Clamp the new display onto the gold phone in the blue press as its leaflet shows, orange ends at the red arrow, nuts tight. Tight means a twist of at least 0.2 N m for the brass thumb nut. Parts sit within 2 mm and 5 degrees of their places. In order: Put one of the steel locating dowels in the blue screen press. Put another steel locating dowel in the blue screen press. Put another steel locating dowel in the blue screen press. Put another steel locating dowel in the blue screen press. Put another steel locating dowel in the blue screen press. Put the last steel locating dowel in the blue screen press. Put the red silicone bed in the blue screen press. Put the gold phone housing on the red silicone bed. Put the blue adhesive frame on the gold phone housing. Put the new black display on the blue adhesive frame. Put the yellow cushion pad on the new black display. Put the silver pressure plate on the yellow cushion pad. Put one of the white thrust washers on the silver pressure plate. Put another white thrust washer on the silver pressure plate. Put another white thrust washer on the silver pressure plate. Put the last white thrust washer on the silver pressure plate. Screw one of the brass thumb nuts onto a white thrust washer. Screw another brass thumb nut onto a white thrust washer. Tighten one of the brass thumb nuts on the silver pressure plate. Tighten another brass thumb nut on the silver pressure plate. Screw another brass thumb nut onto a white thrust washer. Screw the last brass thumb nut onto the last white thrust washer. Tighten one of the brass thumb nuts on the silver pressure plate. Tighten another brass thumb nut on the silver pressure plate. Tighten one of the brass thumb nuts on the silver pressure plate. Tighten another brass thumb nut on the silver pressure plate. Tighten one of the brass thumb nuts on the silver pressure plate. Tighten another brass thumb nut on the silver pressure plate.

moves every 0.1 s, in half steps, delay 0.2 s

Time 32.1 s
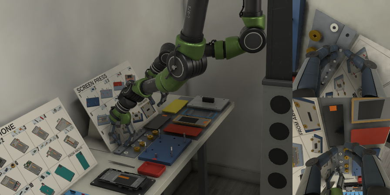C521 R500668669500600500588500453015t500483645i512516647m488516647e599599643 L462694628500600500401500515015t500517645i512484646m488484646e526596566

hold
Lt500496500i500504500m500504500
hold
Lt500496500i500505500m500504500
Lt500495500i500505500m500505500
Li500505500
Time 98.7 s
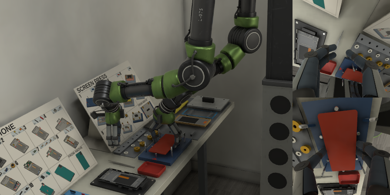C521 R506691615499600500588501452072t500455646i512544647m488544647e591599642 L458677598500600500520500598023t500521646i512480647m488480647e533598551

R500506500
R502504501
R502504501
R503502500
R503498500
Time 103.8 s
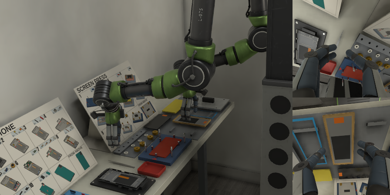C521 R538688674500600500451500413080t500451646i512548647m488549647e607598641 L458677598500600500520500598023t500521646i512480647m488480647e533598551

R501514498
R501528498500502500500
R501532498
R503528500
R503520500
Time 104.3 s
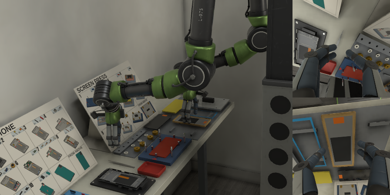C521 R538692674500600500450500413080t500451646i512548647m488549647e605598642 L458677598500600500520500598023t500521646i512480647m488480647e533598551

R503512500
R501506498
R501504498
hold
hold
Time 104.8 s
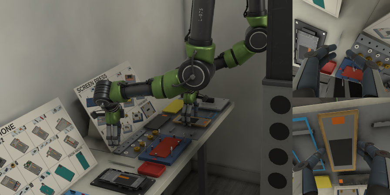C521 R538695674500600500450500413080t500451646i512548647m488549647e604598642 L458677598500600500520500598023t500521646i512480647m488480647e533598551

hold
Rt500504500i500496500m500495500
hold
Rt500504500i500496500m500495500
Rt500504500i500496500m500495500
Rt500499500i500496500m500500499
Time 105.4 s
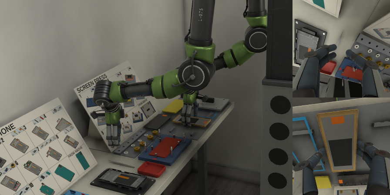C521 R538695674500600500450500413074t500454646i512545647m488545647e604598642 L458677598500600500520500598023t500521646i512480647m488480647e533598551

Rt500503500i500498500m500498500
Rt500506500i500497500m500496500
hold
Rt500506499i500496499m500495500
hold
hold
Ri500496500
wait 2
R503492500
R501482498
R501458496500502500500
R496436489499508502500
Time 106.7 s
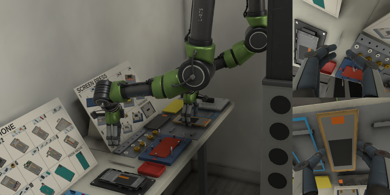C521 R538694674500600500450500413071t500455645i512544647m488544647e604598642 L458677598500600500520500598023t500521646i512480647m488480647e533598551

R486424475495520504500
R480424457492530504500
R474442448491538506500
R472462444490542507500
R470480443488544509500
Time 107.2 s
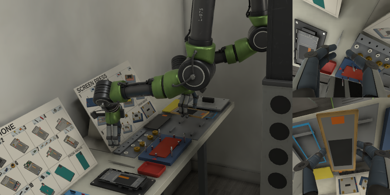C521 R535680668497600497438496422071t500455645i512544647m488544647e607598642 L459677598500600500520500598023t500521646i512480647m488480647e533598551

R470490443490544510500
R470494443490544510500
R472498441493544510500
R470498440493544510500
R470500440494544508500
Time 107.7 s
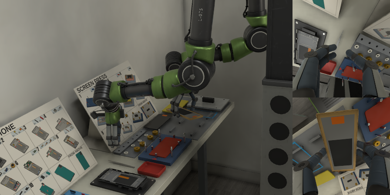C521 R528677656488599493416486447071t500455645i512544647m488544647e603598644 L458677598500600500520500598023t500521646i512480647m488480647e533598551

R470498440494544508500
R471498438495544506500
R471498438498546506500
R471500438498546503500
R470498437499546502500
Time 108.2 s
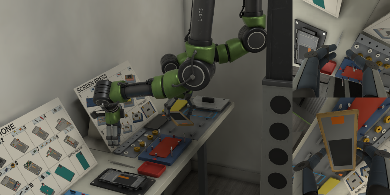C521 R521678643480598496405480478071t500455645i512544647m488544647e599599644 L458678598500600500520500598023t500521646i512480647m488480647e533598551

R470498437497544500500
R470498437498544499500
R470500437500546497500
R468498439499546494500
R470498443497544490500
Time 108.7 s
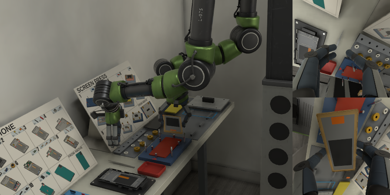C521 R514678631480598502402480507071t500455645i512544647m488544647e592599644 L458677598500600500520500598023t500521646i512480647m488480647e533598551

R471498446494540485500
R473504450490538480500
R476522455490532477500
R480540463490528477500
R488550476492518484500
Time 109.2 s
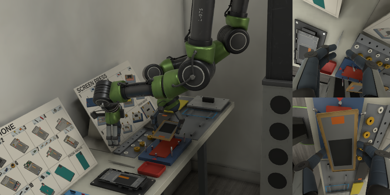C521 R508679619491599504408490538071t500455645i512544647m488544647e579597641 L458677598500600500520500598023t500521646i512480647m488480647e533598551

R494546488
R500534497497504498500
R503520500
R503510500
hold
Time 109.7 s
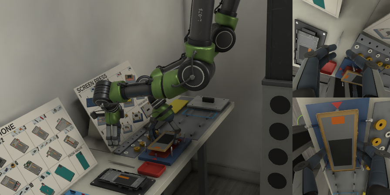C521 R505688615501600500412500548071t500455645i512544647m488544647e566594638 L458678598500600500520500598023t500521646i512480647m488480647e533598551

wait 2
R502498501
R503500502502500501500
R505502504504500501500
R503504502
hold
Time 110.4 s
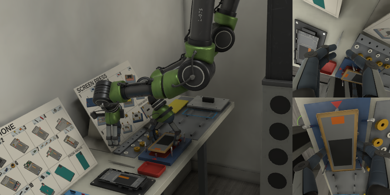C521 R505689615500600500412500548071t500455645i512544647m488544647e565594638 L458678598500600500520500598023t500521646i512480647m488480647e533598551

R502502501
R502504501
R503504500
R503506500
R503506500
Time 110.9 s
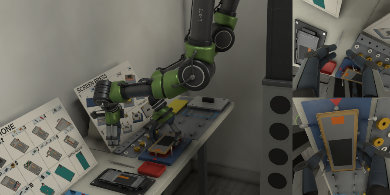C521 R505690615500600502412499548071t500455645i512544647m488544647e565594638 L458678598500600500520500598023t500521646i512480647m488480647e533598551

R502506501
R502506501
R502504501
R503504500
hold
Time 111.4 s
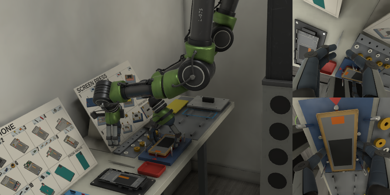C521 R505692615500600502412499548071t500455645i512544647m488544647e563593638 L458678598500600500520500598023t500521646i512480647m488480647e533598551

R503502500
hold
hold
hold
Rt500503500i500498500m500498500
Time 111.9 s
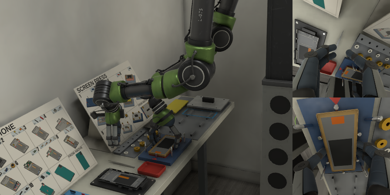C521 R505693615500600502412499548071t500455645i512544647m488544647e563593637 L458678598500600500520500598023t500521646i512480647m488480647e533598551

Rt500501500i500499500m500500501
Rt500498500i500502500m500502500
Rt500497500i500503500m500503500
hold
Rt500498500m500501500
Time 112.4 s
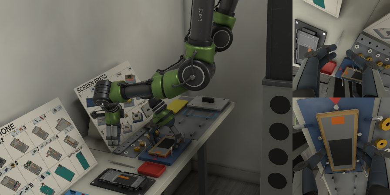C521 R505693615500600502412499548074t500454645i512545647m488545647e563593637 L458678598500600500520500598023t500521646i512480647m488480647e533598551

R502496501
R502488501
R503468502
R506442502502500501500
R510424510504494508500
R516414522508488516500
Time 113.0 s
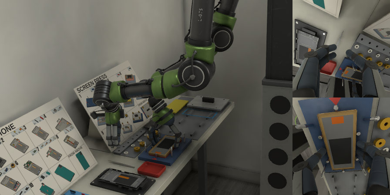C521 R505691615500600502412499548078t500452645i512547647m488547647e564593638 L458678598500600500520500598023t500521646i512480647m488480647e533598551

R527428538510478523500
R535454554511470526500
R542480567508464523500
R545494576505458516500
R549498582503454510500
